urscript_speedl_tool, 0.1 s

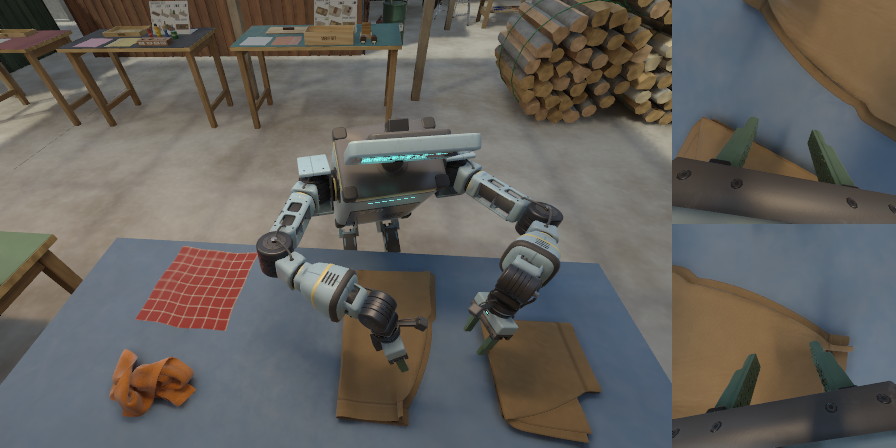R 136 825 311, 32 94 -11, 17 -17 -97, 61. L 342 813 346, -25 94 -21, -14 18 97, 61. Base. Camera 1736, -3 72 69, 100 4 0

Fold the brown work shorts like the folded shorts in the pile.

speedl(in_tool([0.000, 0.000, 0.000, 0.00, 0.00, 0.00]), a=5) # right
rq_move(114) # right
speedl(in_tool([0.000, 0.000, 0.000, 0.00, 0.00, 0.00]), a=5) # left
rq_move(114) # left
set_base([0.070, -0.039, -0.26])
